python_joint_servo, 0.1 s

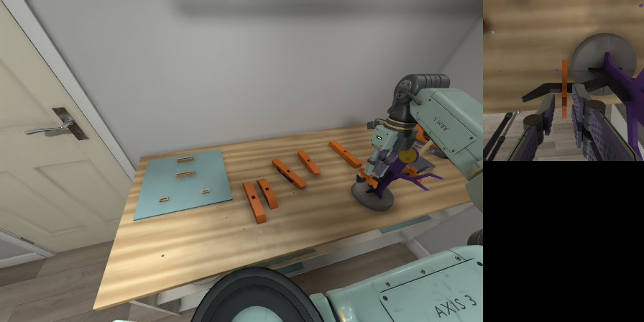R joints 72 108 -86 75 -76 106 -16, 690 -329 167, -13 -5 -99, 35 -94 0, 20. Torso joints 615. Base. Head 12 43. Camera 237 17 550, 71 16 -68, 21 -98 0
arm.servo_j([1.256, 1.884, -1.493, 1.310, -1.326, 1.852, -0.276])
arm.gripper.move(0.020)
torso.move(0.615)
base.move(0.000, 0.000, 0.000)
head.move(0.214, 0.751)

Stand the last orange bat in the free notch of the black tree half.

arm.servo_j([1.286, 1.930, -1.436, 1.344, -1.279, 1.879, -0.247])
arm.gripper.move(0.050)
head.move(0.217, 0.751)
